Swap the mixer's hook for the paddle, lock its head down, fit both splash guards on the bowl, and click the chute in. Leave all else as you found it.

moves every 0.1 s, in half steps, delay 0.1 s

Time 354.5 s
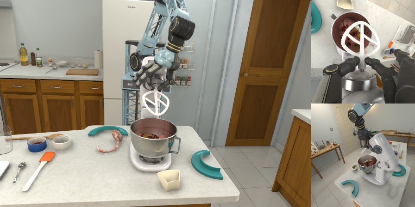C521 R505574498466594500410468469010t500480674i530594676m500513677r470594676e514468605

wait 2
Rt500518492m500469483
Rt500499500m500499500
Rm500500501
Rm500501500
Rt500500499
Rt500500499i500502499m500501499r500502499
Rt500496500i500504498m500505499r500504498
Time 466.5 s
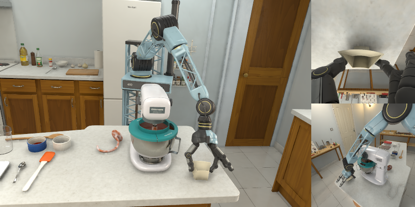C521 R565657468501593463600500503070t500447676i530619661m500540677r470620661e511511556

R500502500t500544489i500492506m500443473r500492506
R500498500t500546487i500492505m500440471r500492505
R500494500i500492505r500492505
R500486500i500492505r500492505
R500474500t500545488i500492505r500492505
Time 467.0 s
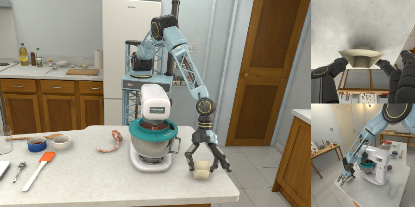C521 R565656468501593463600500503068t500449675i530607670m500540677r470607670e510511557

R500460500500502500500i500492505r500492504
R498448499500504500500i500491504r500492504
R492432504503516499500i500493503r500493504
R487412506505530497500
R485398514508546496500
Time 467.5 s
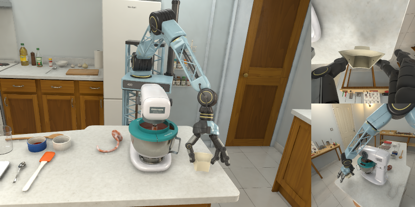C521 R563641468498593464600499491068t500449675i530596675m500540677r470596676e507502562

R484390522509558497500
R482392534509566499500
R480400542508568501500e509456543
R471412549506570502500
R461426552505570504500
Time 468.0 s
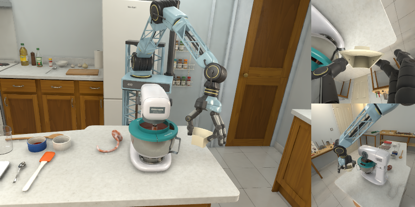C521 R557614477482595476579499439068t500449675i530595676m500540677r470595676e509489573

R447438556503570505500
R432452557499568508500
R416466554497566509500
R410478548497560509500
R418488536497546508500
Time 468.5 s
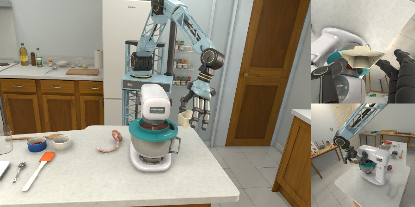C521 R539603492467594489531500405068t500449675i530595676m500540677r470595676e509480584

R439494524498530506500
R465498511501516504500
R486500504
hold
hold
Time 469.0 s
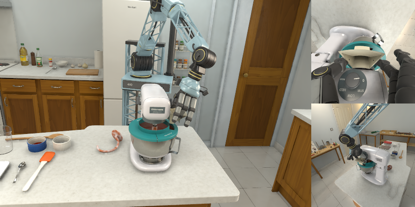C521 R530602495463593494517500401068t500449675i530595676m500540677r470595676e507478586

hold
hold
hold
hold
hold
hold
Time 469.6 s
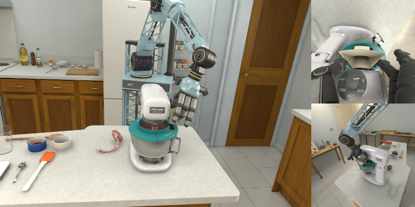C521 R530602495463593494517500401068t500449675i530595676m500540677r470595676e507478586

hold
hold
R499506497
R499514496499500497500
R500522494499500496500
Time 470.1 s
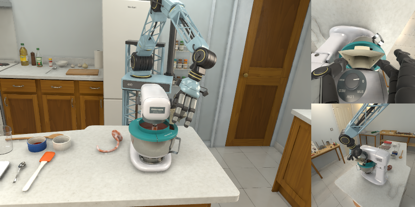C521 R530604494464593494517500401068t500449675i530595676m500540677r470595676e508479585

R499526496
R501526496
R501524498
R500520500
R499514502
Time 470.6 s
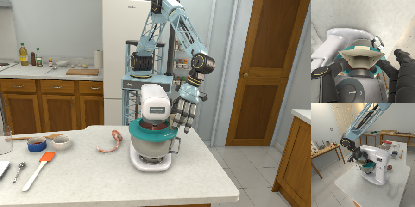C521 R531610493465593494517500401068t500449675i530595676m500540677r470595676e508481582

R500510500
R500508500
hold
hold
hold
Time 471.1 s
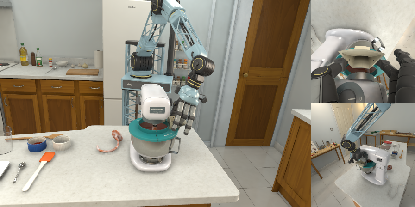C521 R531612493465593493517499401068t500449675i530595676m500540677r470595676e509481582

R497506501
R497508501501500498500
R498512499
R498516499
R498518499
R498522499
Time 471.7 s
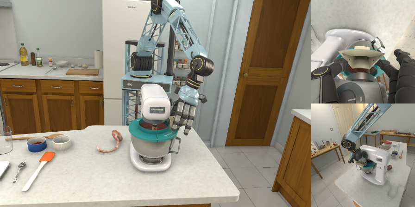C521 R531612493466594493517499401068t500449675i530595676m500540677r470595676e508482582

hold
hold
hold
hold
hold
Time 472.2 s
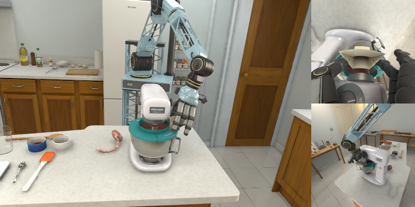C521 R531612493466594493517499401068t500449675i530595676m500540677r470595676e509482582

R497514501
R497508501t500534493m500452482
R497502501t500512499m500482497
R497498501t500499500m500499500
Rm500500501
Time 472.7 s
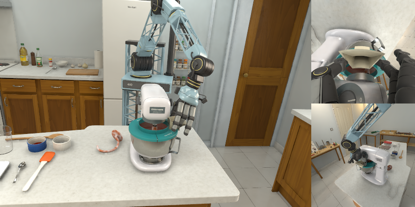C521 R531612494466594493517499401070t500448675i530595676m500541677r470595676e508481582

hold
Rt500499500m500499500
Rt500498500m500501499
Rt500493500i500510495m500508499r500510495
Rt500489501i500516491m500516500r500517491
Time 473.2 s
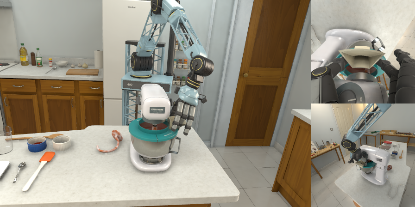C521 R530612494466594493517499401074t500446675i530595675m500543677r470595676e508481582

Rt500488501i500517490m500516501r500517490
R500498500t500493500i500515490m500510500r500515490
R502492501t500499500i500511492m500504500r500511491
R506484500t500503500i500509494m500501500r500510491
R512470502i500506495r500505496
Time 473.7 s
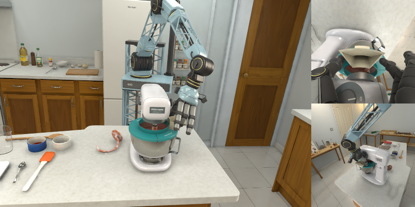C521 R531611494466594494517500401101t500435676i530618662m500559678r470618663e508481583

R520456504t500501500i500505496m500502500r500503497
R530436506t500497500m500505500r500503497
R538424506t500496500m500506500r500505496
R544416506t500496500i500505496m500504500r500507494e501486522
R544416506e503488518
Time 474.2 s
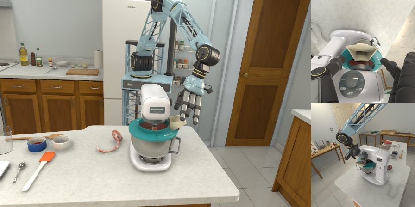C521 R538595495466594493517499401107t500434676i530622660m500564678r470619662e509477588

R534432505i500502498
R524452504r500503497
R512478502
R504494501r500503497
hold
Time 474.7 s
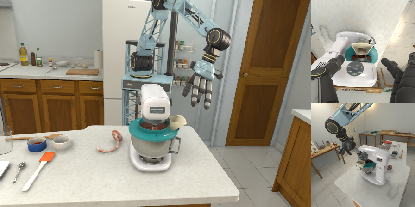C521 R545582496466594494517499401109t500433676i530624657m500565678r470622660e509475591

Rr500504496
hold
hold
Rr500504496
hold
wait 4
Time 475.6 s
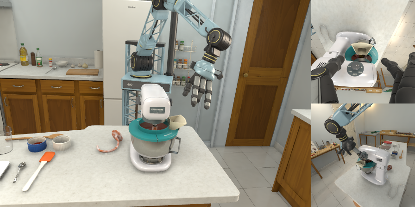C521 R545583496466594494517500401109t500433676i530624657m500565678r470622660e509475591

hold
hold
hold
hold
hold
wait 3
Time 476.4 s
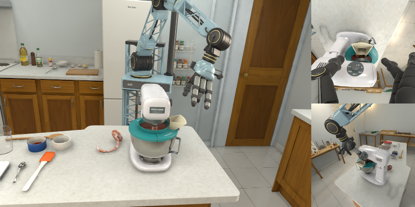C521 R545583496466594494517500401109t500433676i530624657m500565678r470622660e509475591

hold
hold
hold
hold
hold
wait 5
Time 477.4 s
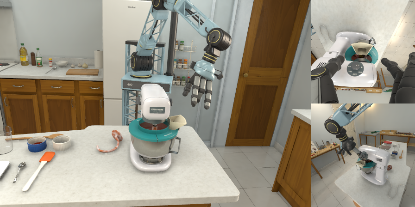C521 R545583496466594494517500401109t500433676i530624657m500565678r470622660e509475591

hold
hold
hold
hold
hold
hold
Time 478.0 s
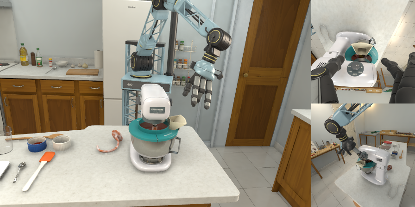C521 R545583496466594494517500401109t500433676i530624657m500565678r470622660e509475591

hold
hold
hold
hold
hold
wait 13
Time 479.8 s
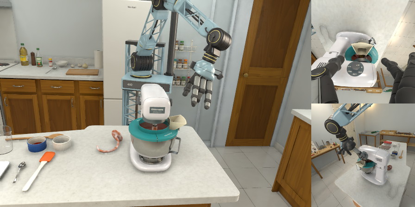C521 R545583496466594494517500401109t500433676i530624657m500565678r470622660e509475591

hold
hold
hold
hold
hold
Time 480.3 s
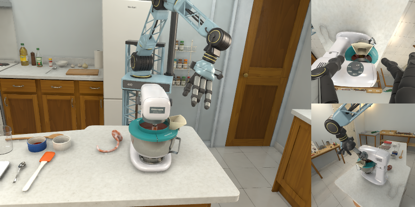C521 R545583496466594494517500401109t500433676i530624657m500565678r470622660e509475591

hold
hold
hold
hold
hold
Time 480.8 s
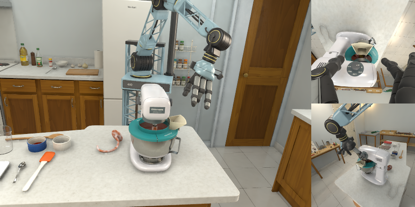C521 R545583496466594494517500401109t500433676i530624657m500565678r470622660e509475591

done
